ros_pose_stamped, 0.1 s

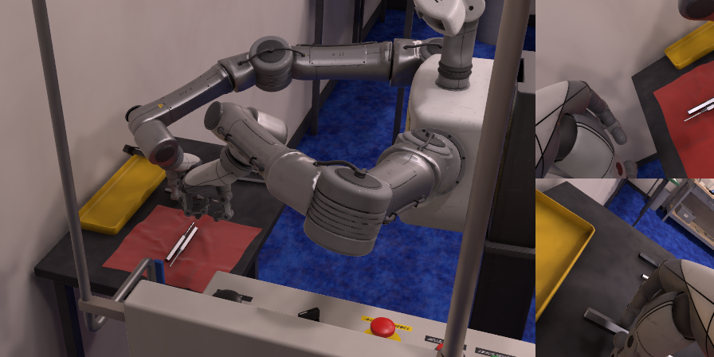R 660 -15 20, 0 0 -100, -22 -98 0, 0, tips 18 40 122, 19 62 124, 7 47 74, -11 44 66. L 472 320 214, 0 0 -100, -100 -8 0, 10, tips 17 -32 122, 18 -70 124, 7 -47 80, -11 -43 71. Base. Camera 49 1444 1067, 22 -81 -54, -96 -26 1
right_pose: {position: {x: 0.6599, y: -0.0151, z: 0.0197}, orientation: {x: 0.994, y: -0.109, z: -0.002, w: 0.001}}
right_gripper: {position: 0.0000}
right_thumb: {thumb_x: 0.0179, thumb_y: 0.0397, thumb_z: 0.1224}
right_index: {index_x: 0.0189, index_y: 0.0619, index_z: 0.1236}
right_middle: {middle_x: 0.0070, middle_y: 0.0473, middle_z: 0.0737}
right_ring: {ring_x: -0.0112, ring_y: 0.0444, ring_z: 0.0661}
left_pose: {position: {x: 0.4723, y: 0.3199, z: 0.2139}, orientation: {x: -0.734, y: 0.680, z: 0.002, w: 0.001}}
left_gripper: {position: 0.0102}
left_thumb: {thumb_x: 0.0166, thumb_y: -0.0320, thumb_z: 0.1224}
left_index: {index_x: 0.0178, index_y: -0.0699, index_z: 0.1238}
left_middle: {middle_x: 0.0067, middle_y: -0.0468, middle_z: 0.0797}
left_ring: {ring_x: -0.0109, ring_y: -0.0435, ring_z: 0.0713}
base: {forward: 0.0000, left: 0.0000, turn_left: 0.000}

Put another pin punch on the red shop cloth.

right_pose: {position: {x: 0.6602, y: -0.0156, z: 0.0394}, orientation: {x: 0.994, y: -0.110, z: -0.002, w: 0.001}}
right_thumb: {thumb_x: 0.0179, thumb_y: 0.0472, thumb_z: 0.1198}
right_index: {index_x: 0.0199, index_y: 0.0555, index_z: 0.1206}
right_middle: {middle_x: 0.0070, middle_y: 0.0474, middle_z: 0.0711}
right_ring: {ring_x: -0.0112, ring_y: 0.0450, ring_z: 0.0641}
left_pose: {position: {x: 0.4720, y: 0.3201, z: 0.2140}, orientation: {x: -0.734, y: 0.680, z: 0.002, w: 0.001}}
left_thumb: {thumb_x: 0.0166, thumb_y: -0.0318, thumb_z: 0.1226}
left_index: {index_x: 0.0176, index_y: -0.0701, index_z: 0.1238}
left_middle: {middle_x: 0.0063, middle_y: -0.0467, middle_z: 0.0792}
left_ring: {ring_x: -0.0109, ring_y: -0.0433, ring_z: 0.0708}
